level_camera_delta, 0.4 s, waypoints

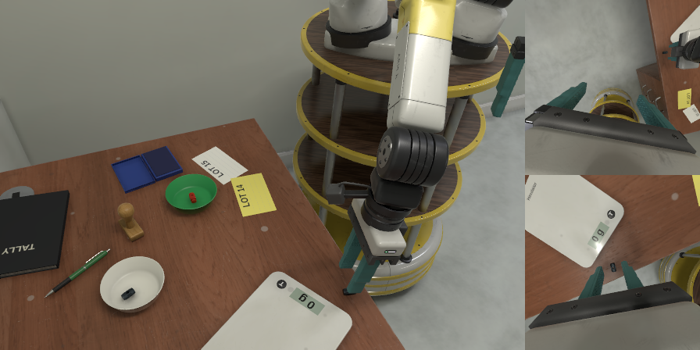R 155 628 449, -18 98 -3, -14 0 99, 40. L 421 362 554, 0 100 0, -98 0 20, 110. Camera 686, 0 66 75, 100 0 0

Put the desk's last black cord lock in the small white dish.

R502535500500500500500 L500500500500500500500
